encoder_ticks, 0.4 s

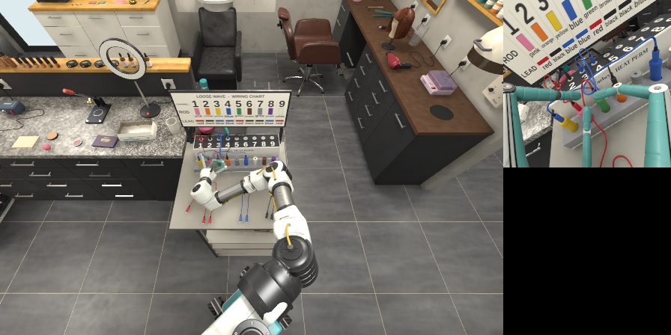R joints 62 41 -103 93 1 -95 -87, 694 -362 1034, 65 -67 -35, -57 -12 -82, 24, tips 0 -18 167, 16 9 168, -16 9 168. Torso joints 533. Base. Head -42 57. Camera 28 -55 2044, 40 -35 -85, -66 -75 0
2753,2510,876,3106,2054,970,1063,24,0,-18,167,16,9,168,-16,9,168,533,0,0,2048,1576,2702

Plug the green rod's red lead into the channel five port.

2751,2451,995,3167,2251,898,1050,24,0,-19,168,16,9,168,-16,9,168,533,0,0,2048,1577,2702
